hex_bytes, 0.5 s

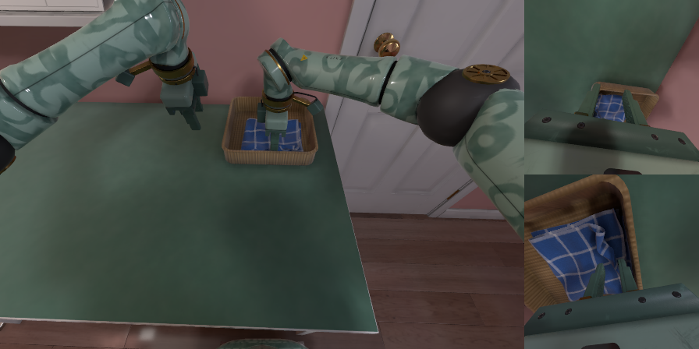R 33 405 433, 0 100 6, -6 6 -100, 25. L -149 303 409, 0 96 27, -1 -27 96, 41. Base. Head 0 52. Camera 457, 0 78 62, 100 0 0

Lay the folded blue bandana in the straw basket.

89C75D689891805723ABF800800800800800800A0F800800800800800
